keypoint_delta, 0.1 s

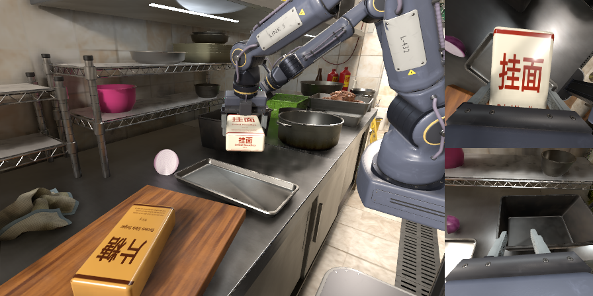R 106 183 1034, -62 65 45, 53 -9 85, 50. L 66 217 723, 1 97 26, 100 0 -4, 100. Camera 406, 1 35 94, 100 -2 0

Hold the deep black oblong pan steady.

R462516478498500500498500500 L482492492486499493522499508
